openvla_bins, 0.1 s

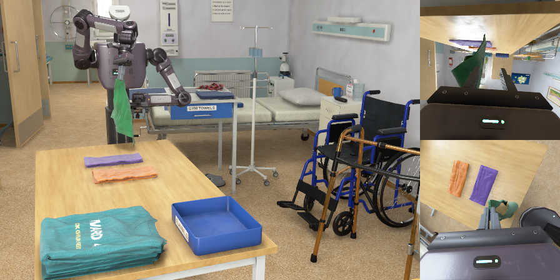R -446 -308 2292, -13 98 -15, -71 1 70, 3. L -393 -130 2528, 13 55 -82, 99 -3 14, 46. Base. Camera 1530, 0 -96 -27

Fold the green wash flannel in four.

127 128 128 131 141 126 0 127 127 128 128 128 128 106 128 128 128
